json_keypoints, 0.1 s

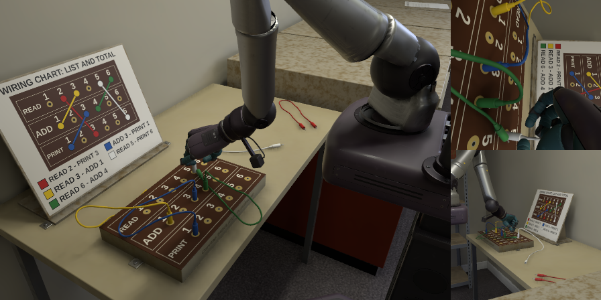R 480 87 82, 47 -36 -81, 61 79 0, 7, tips 18 31 107, 18 63 108, 6 43 74, -10 40 66, -22 39 60. Base. Camera 4 734 612, 44 -73 -52, -85 -52 0
{"arm": {"points": [423.5, 129.5, 179.0, 471.4, 75.8, 82.1, 488.0, 97.3, 82.1], "thumb": [17.5, 31.2, 106.8], "index": [17.9, 63.2, 107.8], "middle": [6.0, 43.4, 74.1], "ring": [-10.0, 40.0, 66.3], "little": [-21.5, 39.2, 59.7]}, "base": [0.0, 0.0, 0.000]}

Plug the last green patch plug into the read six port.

{"arm": {"points": [422.5, 129.3, 173.3, 470.6, 75.6, 76.4, 487.1, 97.1, 76.5], "thumb": [17.4, 30.9, 106.3], "index": [17.2, 63.6, 107.6], "middle": [5.8, 43.9, 74.1], "ring": [-10.0, 39.9, 66.4], "little": [-20.7, 38.5, 59.5]}, "base": [0.0, -0.1, 0.000]}
